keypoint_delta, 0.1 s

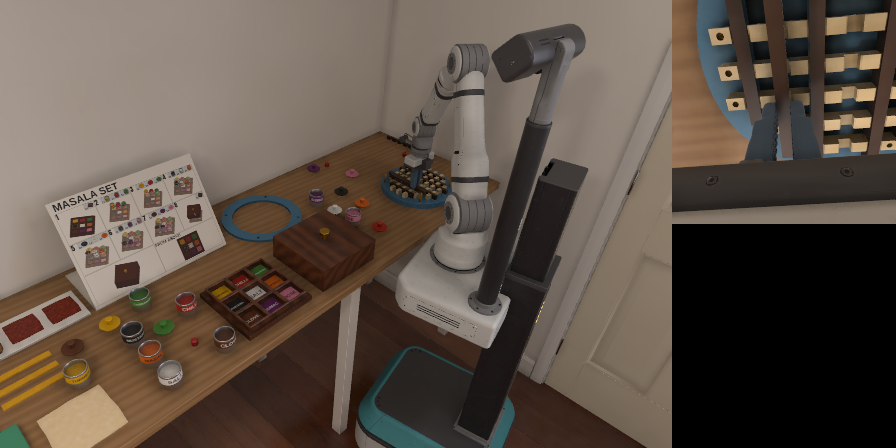R 331 935 1583, -1 100 0, 74 0 67, 11. Base. Camera 1859, 3 58 81, 100 -5 0

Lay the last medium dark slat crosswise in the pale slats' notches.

R500509501509500507493500493 B500500500
